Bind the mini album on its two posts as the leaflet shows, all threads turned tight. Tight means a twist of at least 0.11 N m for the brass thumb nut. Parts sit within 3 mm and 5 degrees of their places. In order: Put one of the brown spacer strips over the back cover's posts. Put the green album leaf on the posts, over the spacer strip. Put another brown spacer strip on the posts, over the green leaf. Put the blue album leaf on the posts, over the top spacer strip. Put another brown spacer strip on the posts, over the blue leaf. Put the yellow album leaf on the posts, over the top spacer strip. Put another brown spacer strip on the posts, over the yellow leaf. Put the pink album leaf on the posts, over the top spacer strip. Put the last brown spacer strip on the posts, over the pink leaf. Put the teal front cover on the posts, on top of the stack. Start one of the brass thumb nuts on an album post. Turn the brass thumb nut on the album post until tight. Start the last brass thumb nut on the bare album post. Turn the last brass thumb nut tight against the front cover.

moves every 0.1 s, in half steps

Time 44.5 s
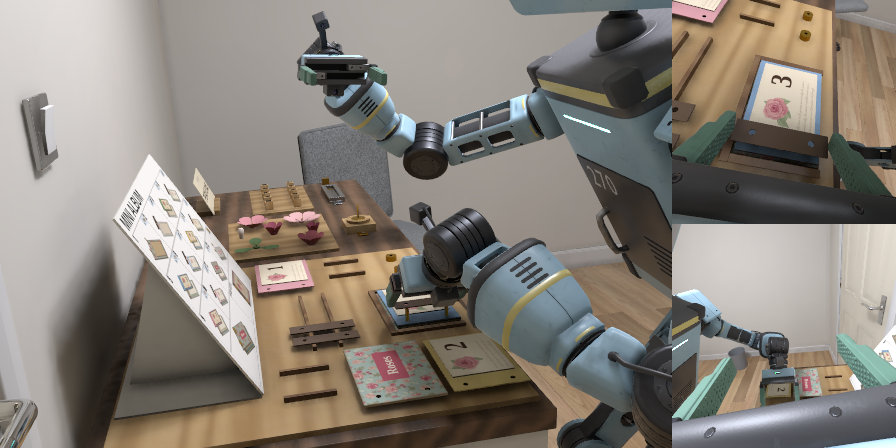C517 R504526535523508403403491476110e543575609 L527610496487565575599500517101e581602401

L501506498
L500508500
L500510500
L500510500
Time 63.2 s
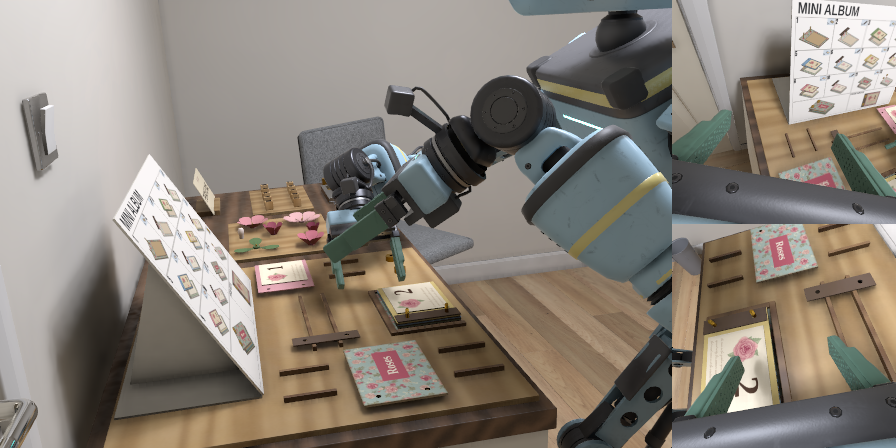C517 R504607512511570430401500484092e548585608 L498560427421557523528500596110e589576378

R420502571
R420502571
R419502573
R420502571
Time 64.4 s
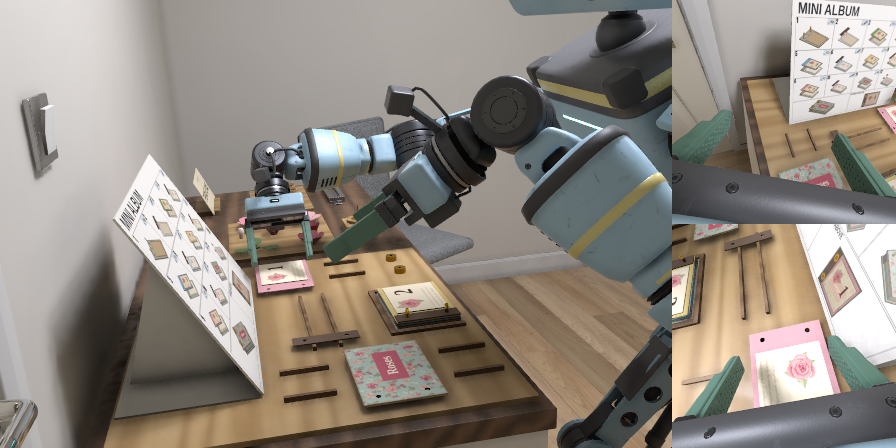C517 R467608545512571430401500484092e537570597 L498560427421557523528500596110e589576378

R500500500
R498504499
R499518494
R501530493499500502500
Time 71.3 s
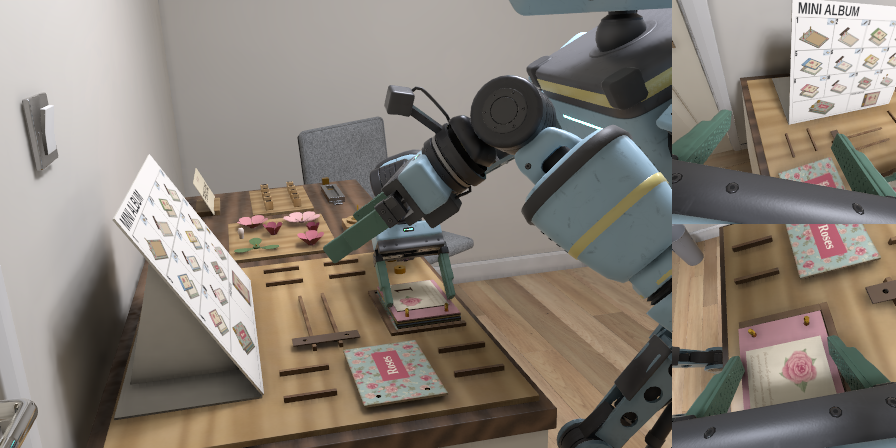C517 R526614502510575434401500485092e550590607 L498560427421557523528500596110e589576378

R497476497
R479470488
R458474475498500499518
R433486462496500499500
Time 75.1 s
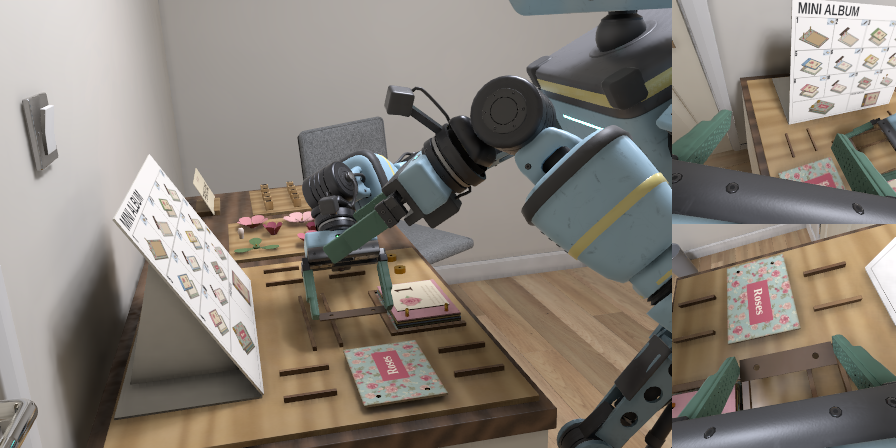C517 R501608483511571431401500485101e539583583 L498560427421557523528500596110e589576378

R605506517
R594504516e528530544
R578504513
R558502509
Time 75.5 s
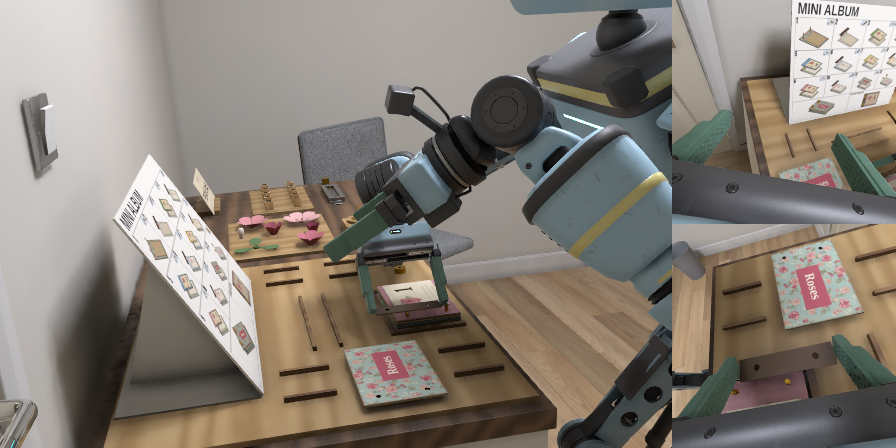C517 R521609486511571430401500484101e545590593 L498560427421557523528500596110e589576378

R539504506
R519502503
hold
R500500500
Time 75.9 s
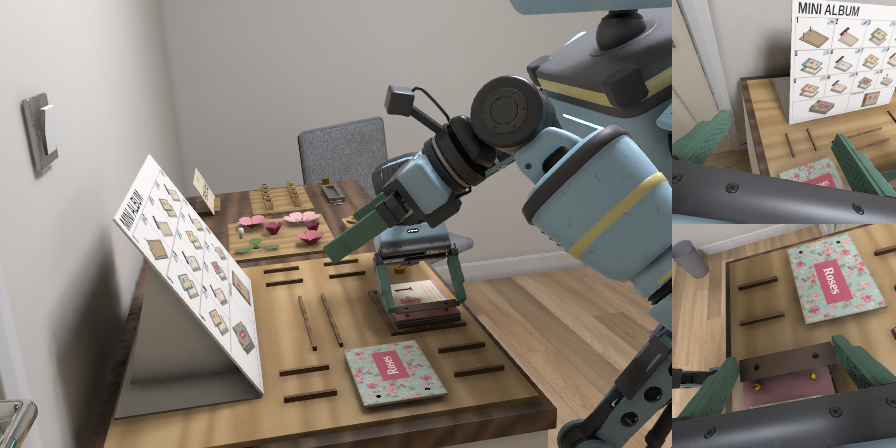C517 R526609487511571431401500484101e546591595 L498560427421557523528500596110e589576378

R500500500498500499500
hold
R500500503
R501500511
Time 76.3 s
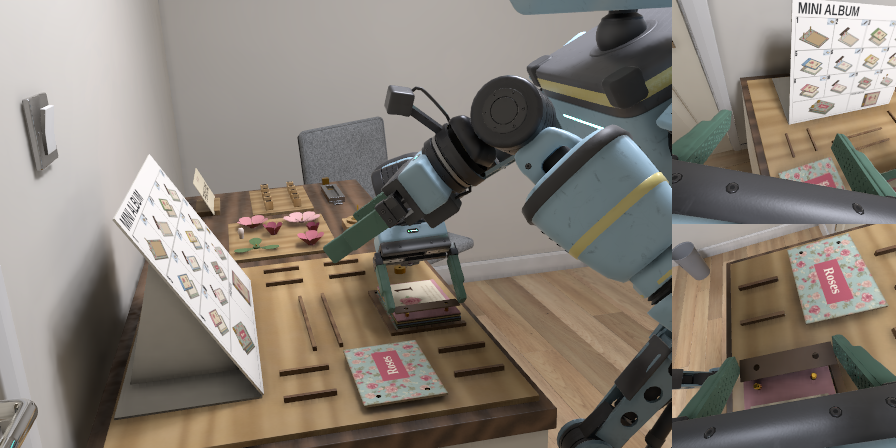C517 R527609488512570430401501484101e547591596 L498560427421557523528500596110e589576378

R503502521
R505504522
R503502518
R502504510
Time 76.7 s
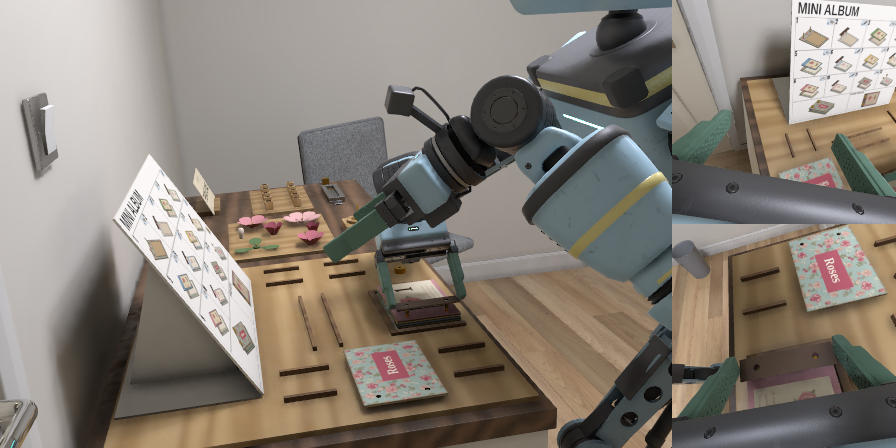C517 R527610492512570430401501484101e548591600 L498560427421557523528500596110e589576378

R500506503
R500510500
R500510500
R500510500
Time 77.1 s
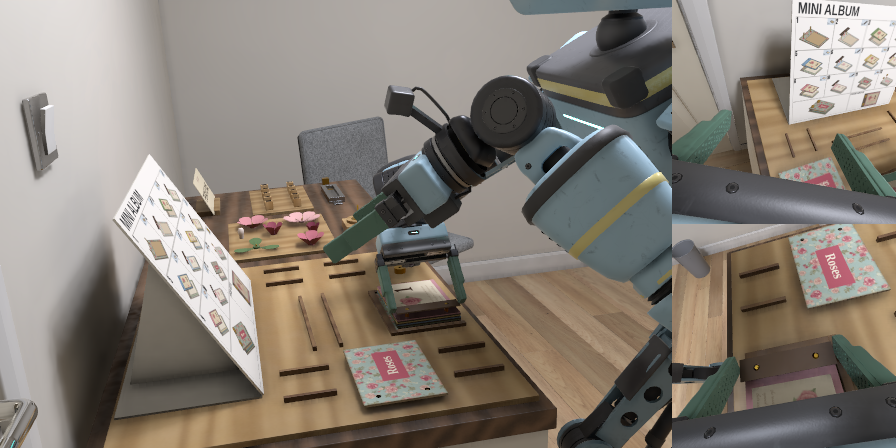C517 R527612492512570430401501484101e549592600 L498560427421557523528500596110e589576378

R500510500
R500508500
R500506500
hold
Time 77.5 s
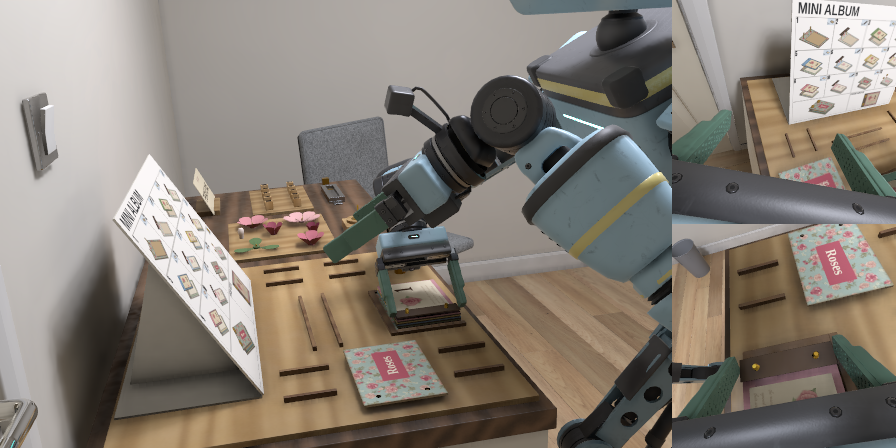C517 R527613492512570430401501484101e549593600 L498560427421557523528500596110e589576378

hold
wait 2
R500502500500500500510
hold
hold
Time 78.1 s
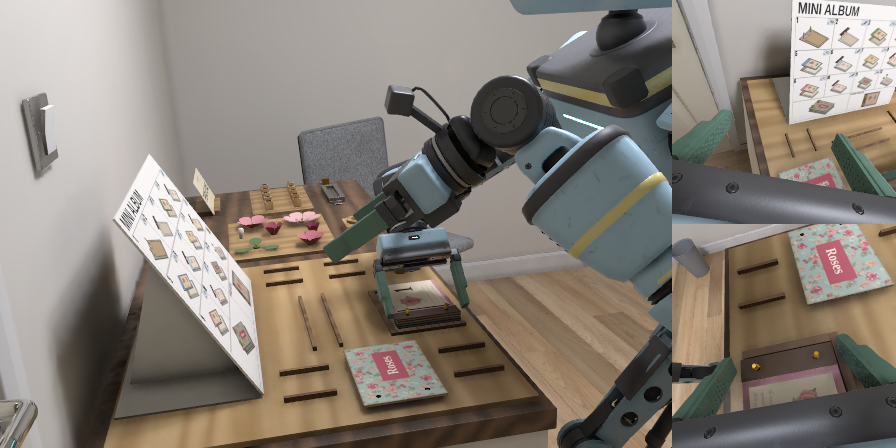C517 R527614492512570430401501484110e549593600 L498560427421557523528500596110e589576378

hold
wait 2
R500488500
R498474496
R493470481
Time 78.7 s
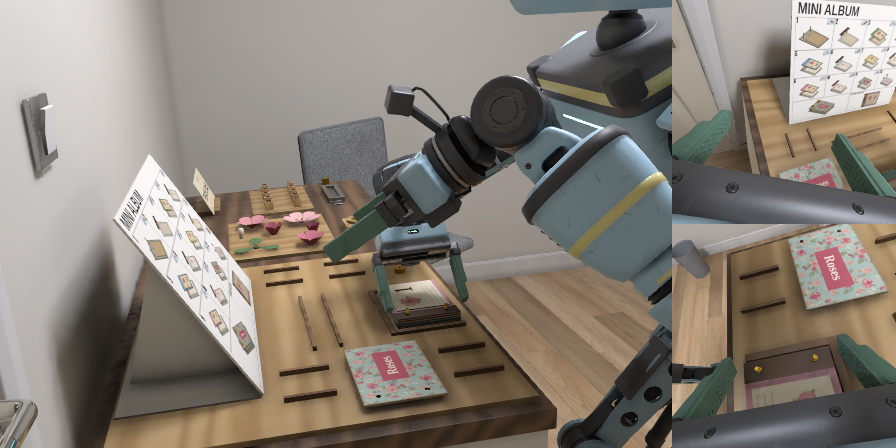C517 R527610491512571430401501484110e549592600 L498560427421557523528500596110e589576378

R487474463
R477486440
R472498422
R468504413
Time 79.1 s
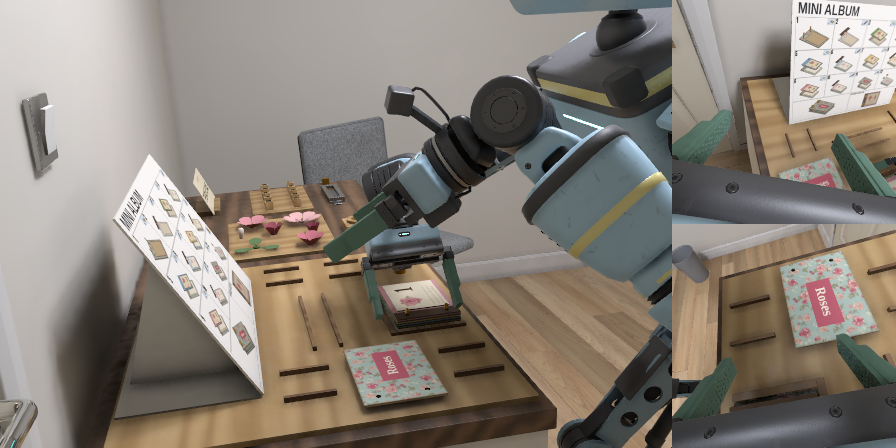C517 R522608477512570430401501484110e543590587 L498560427421557523528500596110e589576378

R466504412
R468502413500502503500
R468502416
R470504423
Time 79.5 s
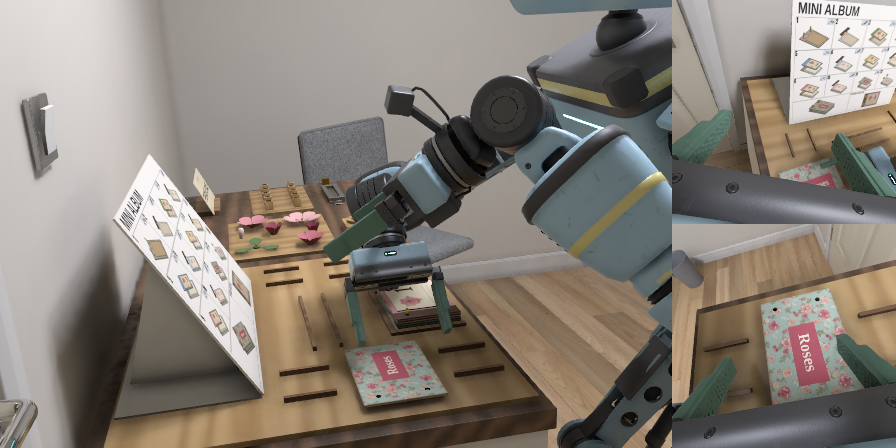C517 R515608458512571430401501484110e540586568 L498560427421557523528500596110e589576378

R474504431
R480502446
R485500462
R491500480
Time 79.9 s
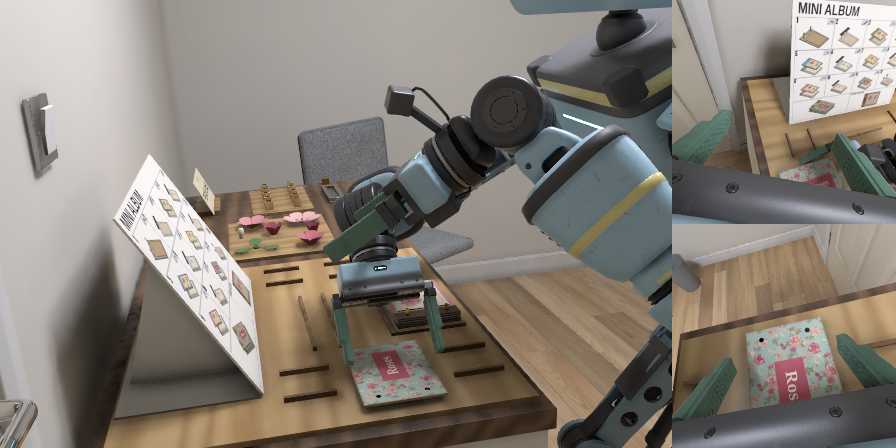C517 R511609448511571430401500484110e541582554 L498560427421557523528500596110e589576378

hold
hold
hold
R500516500
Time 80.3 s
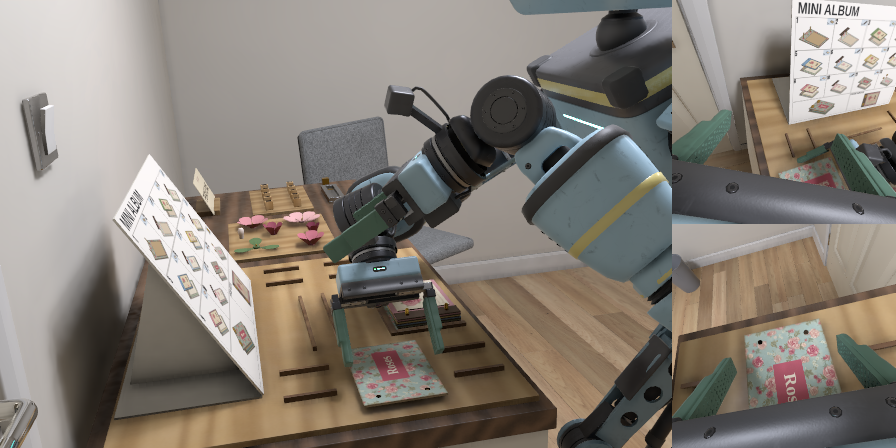C517 R511609447511571430401500485110e541581553 L498560427421557523528500596110e589576378

R501532498
R501532498
R501522498500498500500
R502518501
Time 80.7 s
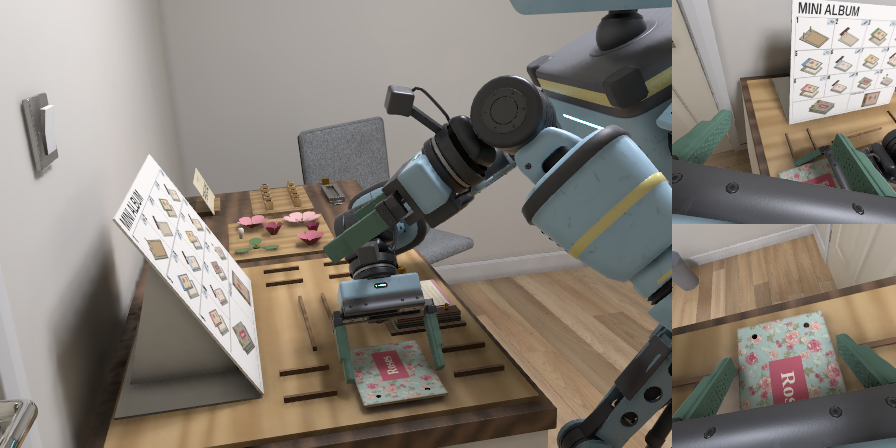C517 R511615447512571430401500484110e542584553 L498560427421557523528500596110e589576378

R500516500
R500508500
hold
R500500500
hold
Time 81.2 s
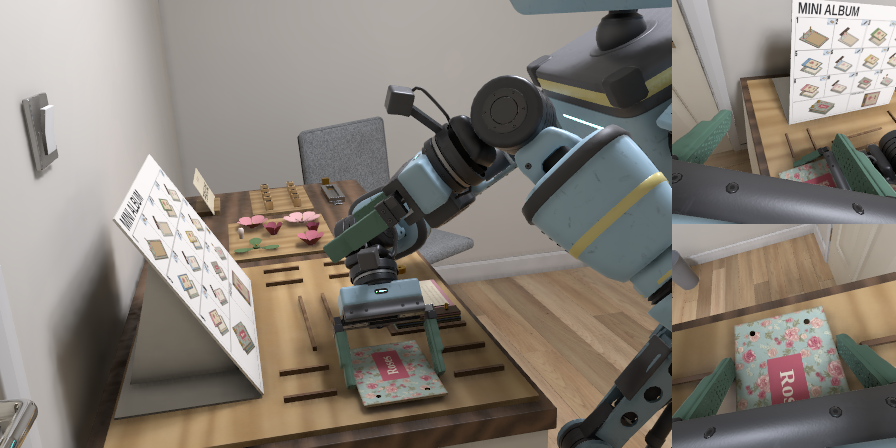C517 R511617447512571430401500484110e543584553 L498560427421557523528500596110e589576378

R500500500500500500492
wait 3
R500500500500500500492
hold
hold
R500486500
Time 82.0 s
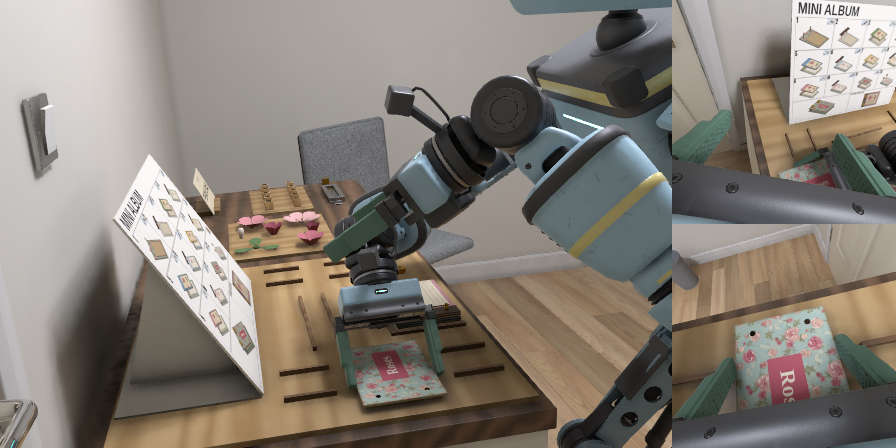C517 R511617447512571430401500484107e543584553 L498560427421557523528500596110e589576378

R500472503
R503458515
R506454534
R512470567
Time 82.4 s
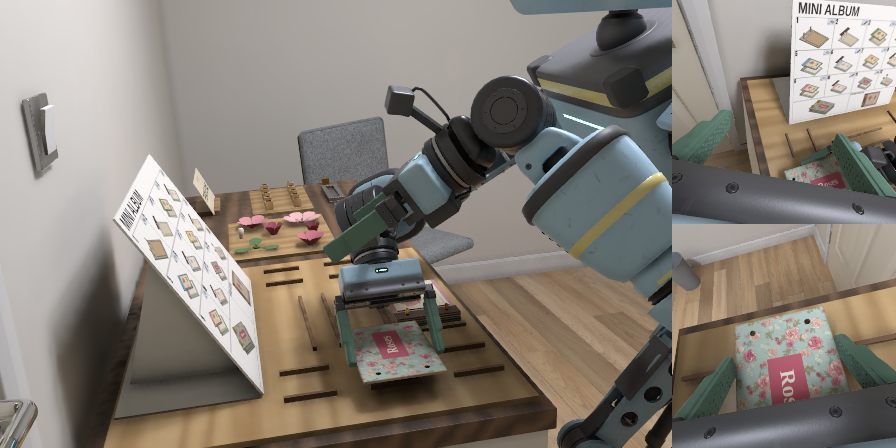C517 R512609451511571430401500484107e540582557 L498560427421557523528500596110e589576378

R517492595
R521504609
R523504607
R522504604
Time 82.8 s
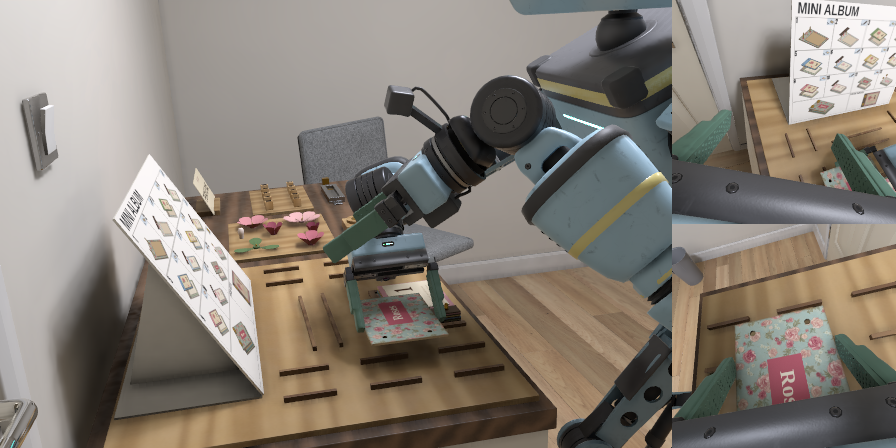C517 R516608473511571430401500484107e541587580 L498560428421557523528500596110e589576378

R523506607
R523506607
R522506604
R518504593500500500500
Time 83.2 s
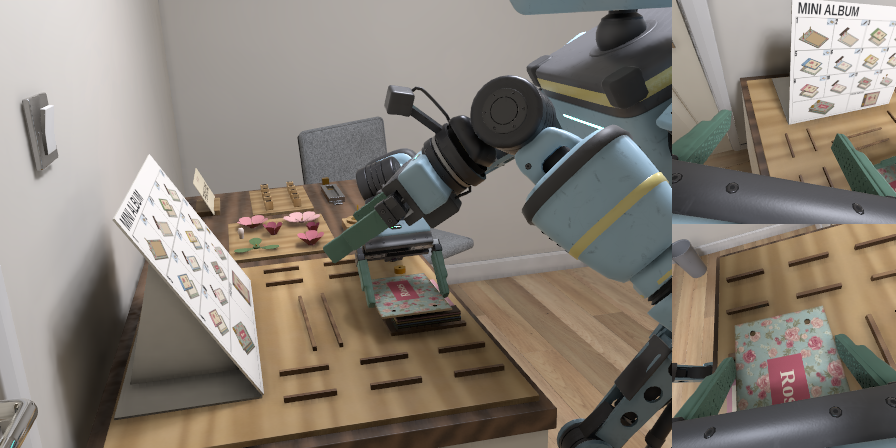C517 R521609496511571430401500484107e547589602 L498560427421557523528500596110e589576378

R516504578
R513504560
R508502540
R503500521
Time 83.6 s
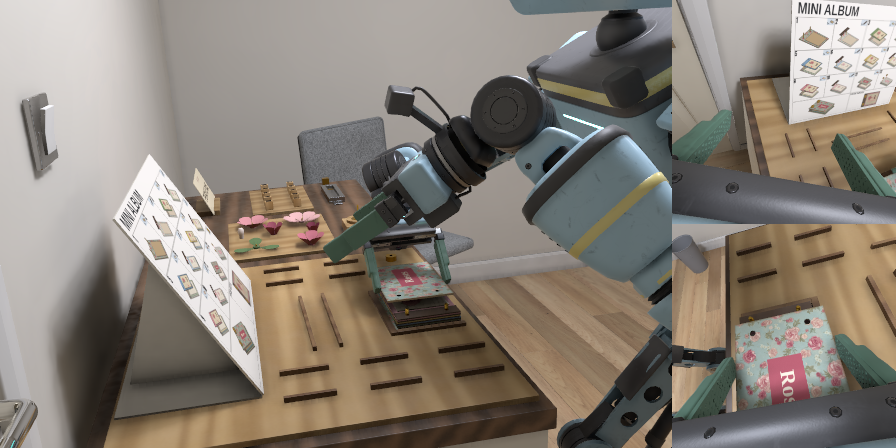C517 R523609509511571430401499484107e554588614 L498560427421557523528500596110e589576378

R501500506
hold
hold
R505502481
R509502464
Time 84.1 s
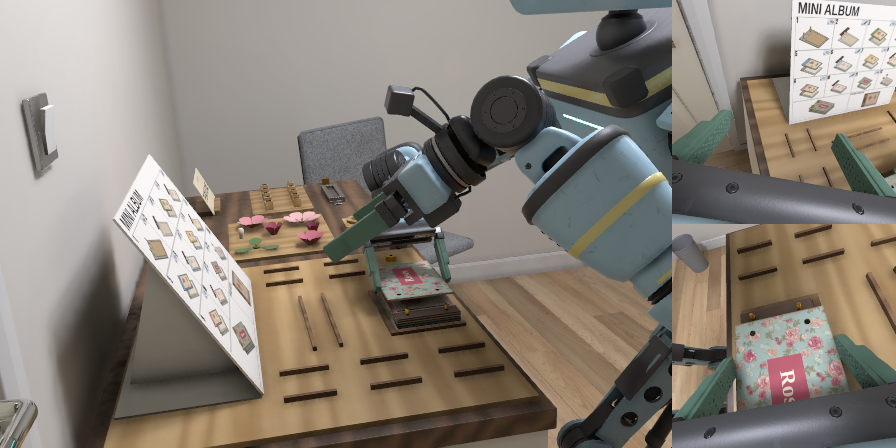C517 R524610509511571430401500484107e553589614 L498560428421557523528500596110e589576378

R511502459
R507502467
R504504483
R502506494
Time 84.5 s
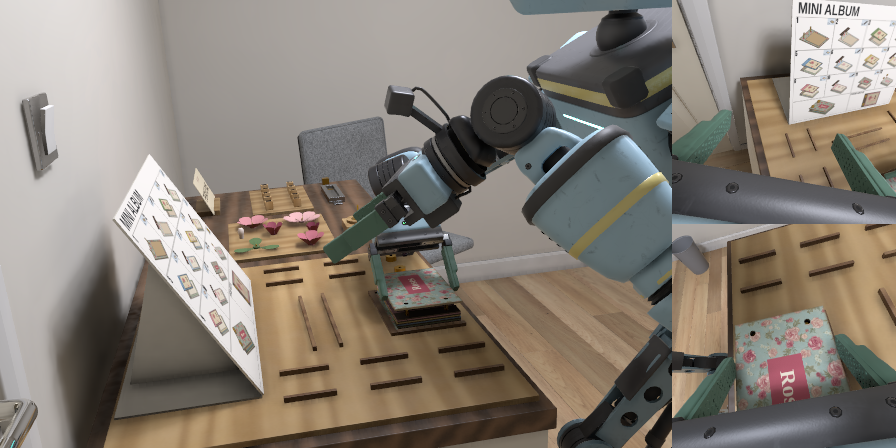C517 R526610502511571430401500484107e551590608 L498560427421557523528500596110e589576378

R500510500
R499510502
R500510500
R500510500
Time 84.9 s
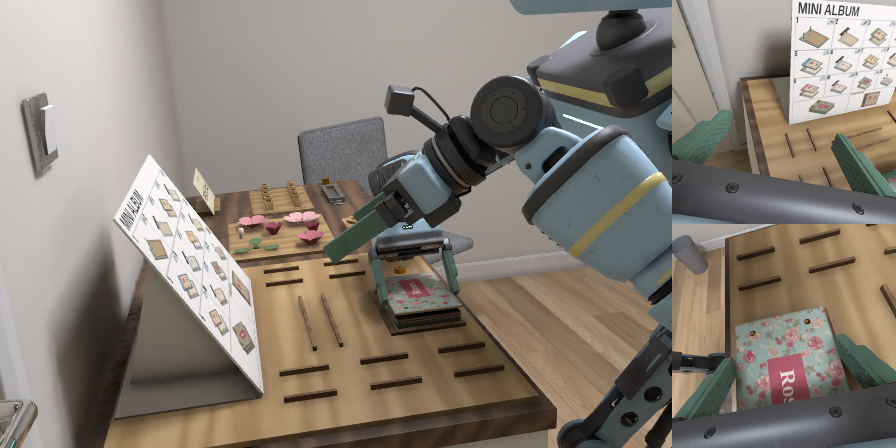C517 R525612502511571430401500484107e552591608 L498560427421557523528500596110e589576378

R500510500
R500508500
hold
hold
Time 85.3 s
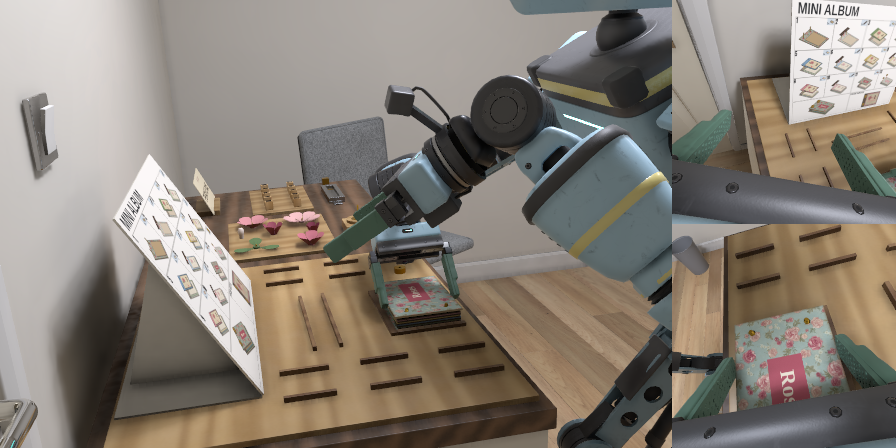C517 R525614502511570430401500484107e552592608 L498560427421557523528500596110e589576378

R500504500
hold
hold
R502498501
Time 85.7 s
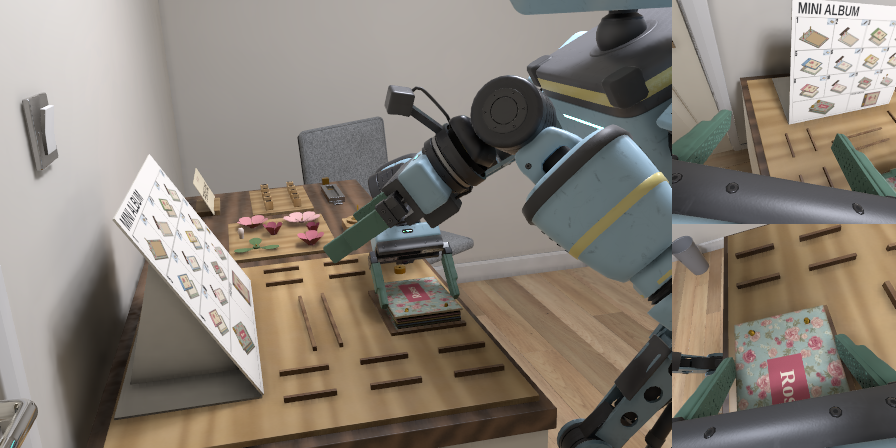C517 R525614502511570430401500484107e552592608 L498560427421557523528500596110e589576378

R500496503
R500498503
R500504500500498500500
R500506500
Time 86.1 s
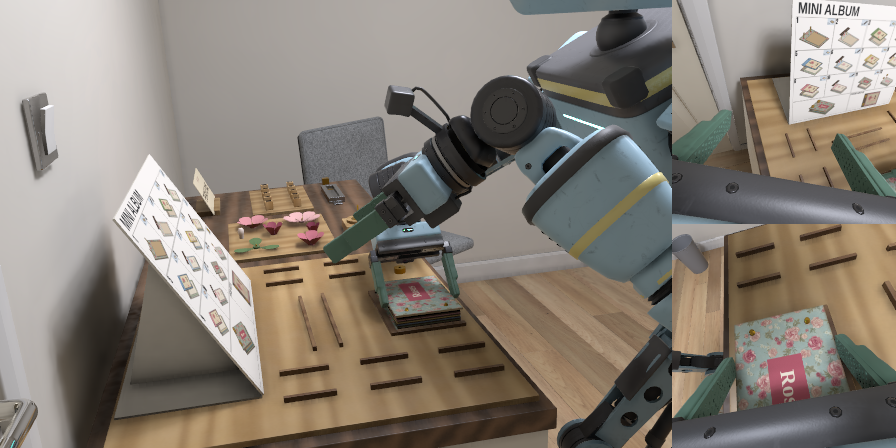C517 R526614502511571430401500484107e552591609 L498560427421557523528500596110e589576378

hold
hold
R499498502
R499494502
R499498502
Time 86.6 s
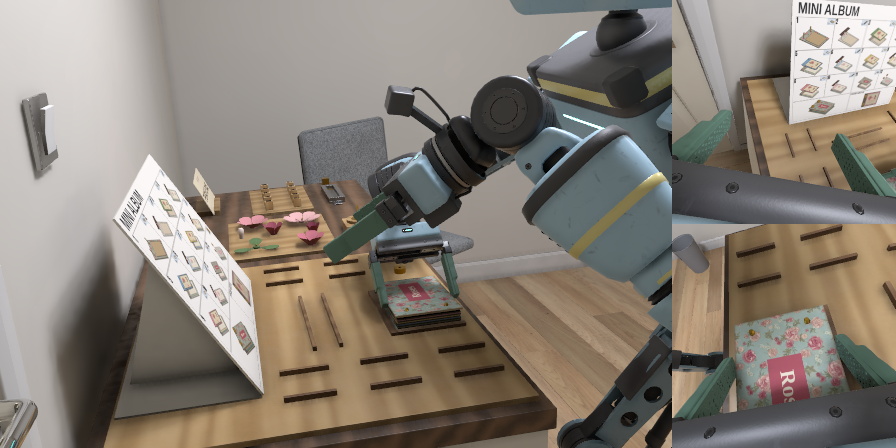C517 R525613502511571430401500484107e552591608 L498560427421557523528500596110e589576378

R502506501
R502508501501500498500
hold
hold
R502498501
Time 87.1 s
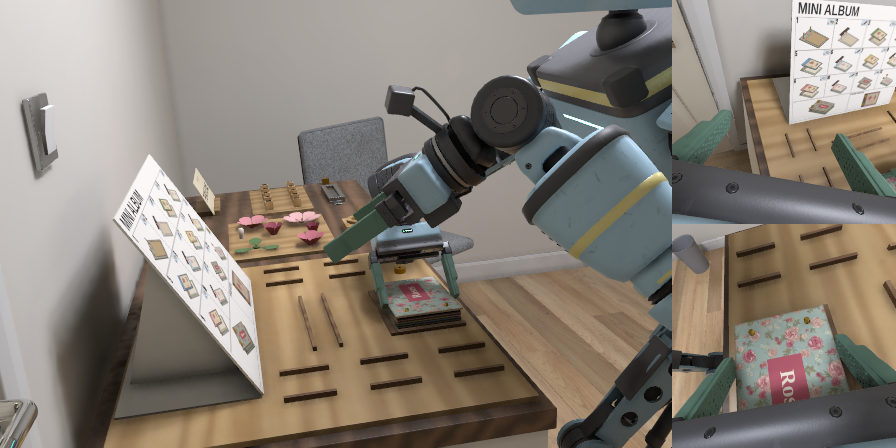C517 R526614502511571430401500484107e552592609 L498560427421557523528500596110e589576378

R502494501
R502498501
R500504503
R500506503
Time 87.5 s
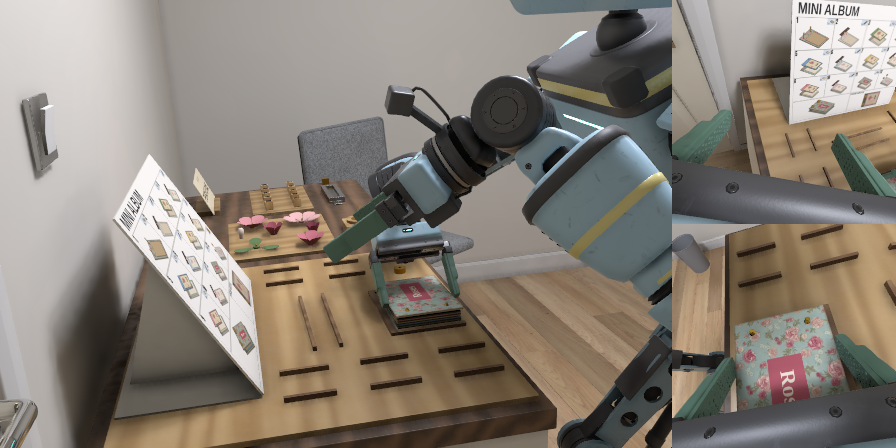C517 R526614502512571430401500484107e552591608 L498560427421557523528500596110e589576378

hold
hold
R499498502
R499494502
R499498502
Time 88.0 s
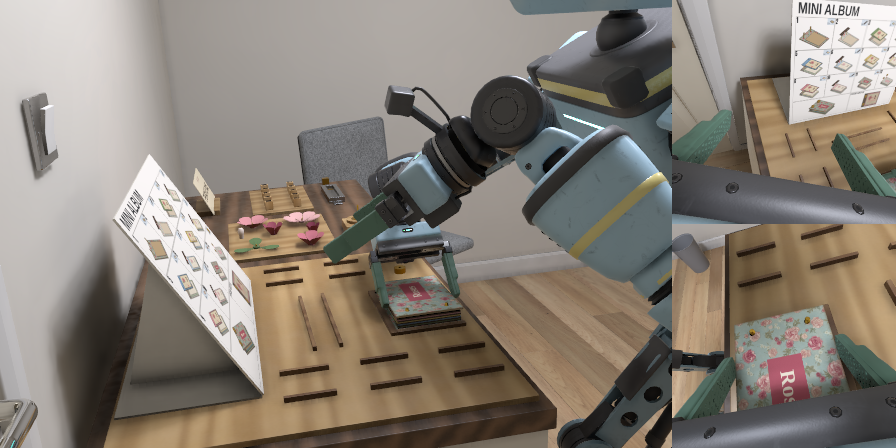C517 R526613502512571431401500484107e552591608 L498560427421557523528500596110e589576378

R499506502
hold
hold
R499498502
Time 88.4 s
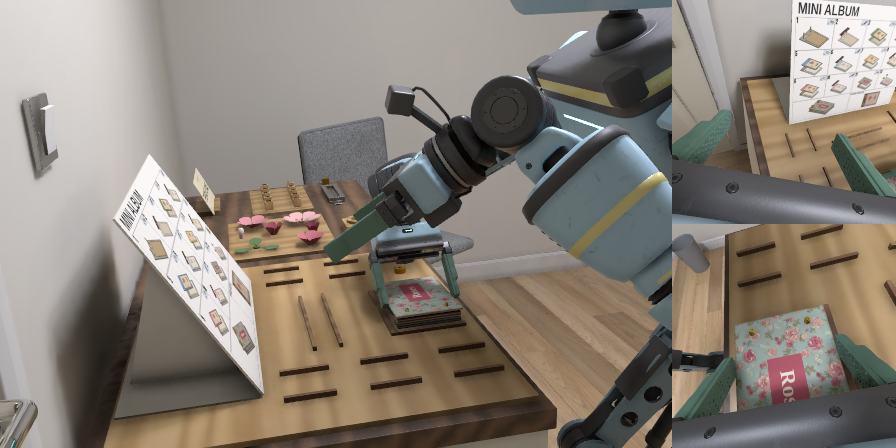C517 R526614502512571430401500484107e552591608 L498560427421557523528500596110e589576378

R499494502
R499498502
R502504501
R502506501
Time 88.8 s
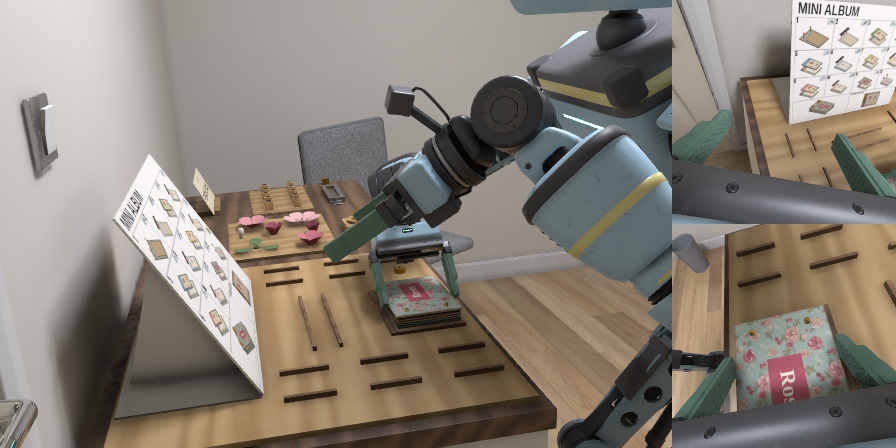C517 R526614502512571430401500484107e552591608 L498560427421557523528500596110e589576378

R499504502502498501500
hold
hold
R500498503
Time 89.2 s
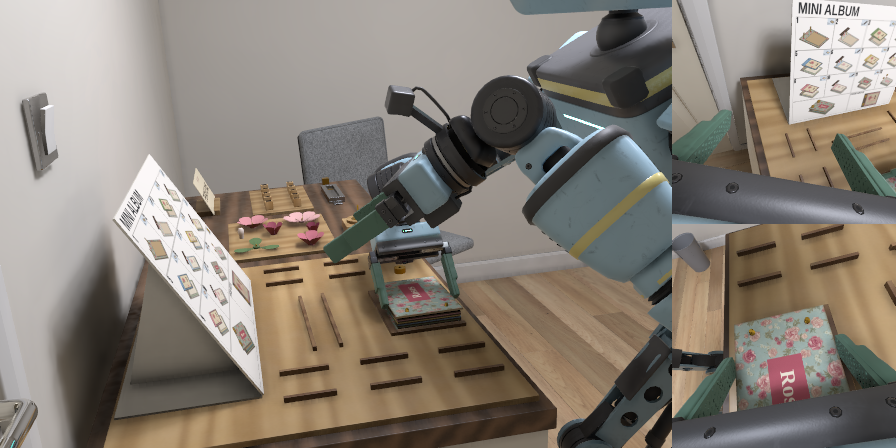C517 R526614502512571431401500483107e552591608 L498560427421557523528500596110e589576378

R500494503
R499490502
R500488500
R500486500
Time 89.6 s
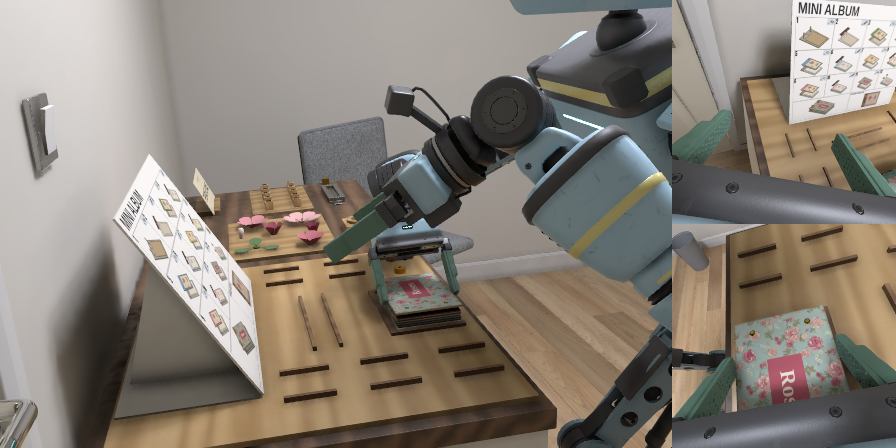C517 R526612502512572431401500483107e552591608 L498560427421557523528500596110e589576378

R500486500
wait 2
R500500500
hold
R500498500
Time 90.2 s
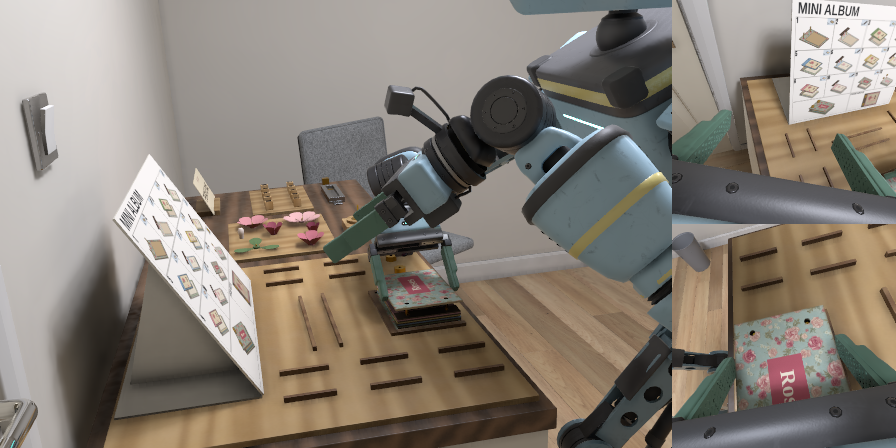C517 R526610502512572431401500483107e551590608 L498560427421557523528500596110e589576378

R500488500
R499478504
R496486520
R495502537
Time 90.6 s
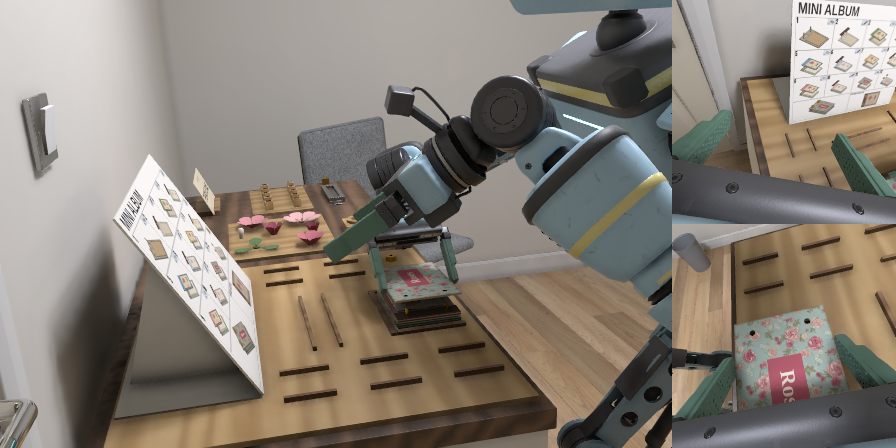C517 R525607504512572431401500483107e551588609 L498560427421557523528500596110e589576378

R494510539
R496510530501500498500
R497506516
hold
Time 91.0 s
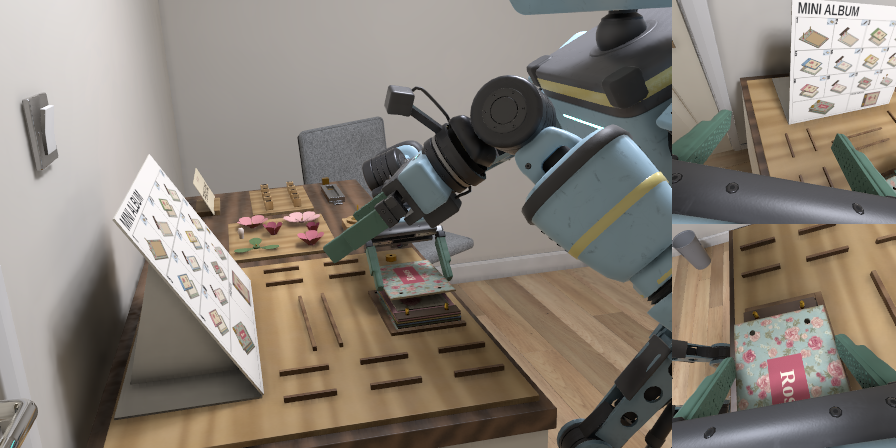C517 R524609511512572432401501483107e554588614 L498560427421557523528500596110e589576378

hold
hold
R504502480502502501500
R506504461
